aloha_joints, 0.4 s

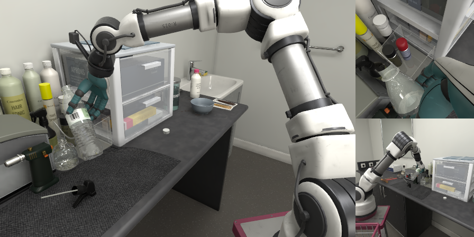R joints -86 -43 -103 97 124 -56 -56, 756 -522 210, 62 28 -73, -30 -77 -56, 48, tips 15 16 125, 20 78 125, 4 79 125, -13 76 121. Camera 618 111 479, -21 -88 -43, -98 22 4
[-1.497, -0.745, -1.801, 1.696, 2.162, -0.974, -0.972, 0.50, 0.015, 0.016, 0.125, 0.020, 0.078, 0.125, 0.004, 0.079, 0.125, -0.013, 0.076, 0.121]

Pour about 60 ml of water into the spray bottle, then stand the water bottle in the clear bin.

[-1.520, -0.579, -1.908, 1.742, 1.975, -0.823, -0.733, 0.35, 0.018, 0.050, 0.115, 0.020, 0.058, 0.121, 0.004, 0.067, 0.122, -0.012, 0.071, 0.121]
